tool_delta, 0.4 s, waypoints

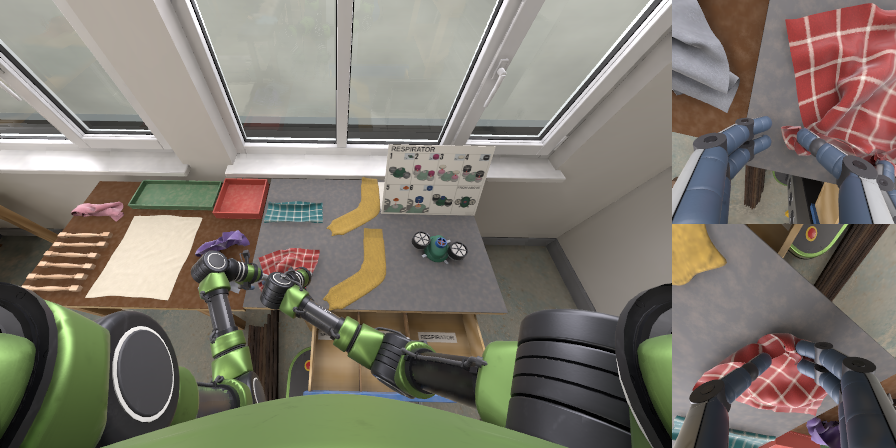R -138 852 282, -16 97 18, -76 0 -65, 27, tips 0 -22 145, 12 22 146, -12 21 146. L -285 852 289, -1 100 9, 99 0 14, 27, tips 0 23 146, 12 -22 147, -12 -21 147. Base. Head 0 57. Camera 1651, 0 84 54, 100 0 0

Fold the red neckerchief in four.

R502501491500500500499t500500500i500500500m500500500 L498495492500500500499t500500500i500500500m500500500 B500500500
